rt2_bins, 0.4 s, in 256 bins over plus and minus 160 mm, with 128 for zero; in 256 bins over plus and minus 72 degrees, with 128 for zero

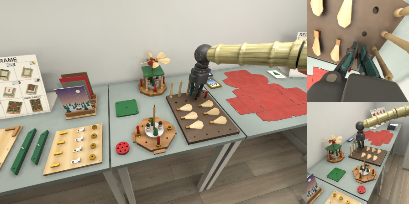R 821 -103 61, 0 0 -100, 87 50 0, 11. Camera 133 14 575, 74 13 -66, 17 -99 0

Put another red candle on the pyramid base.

0 126 130 146 128 128 128 234
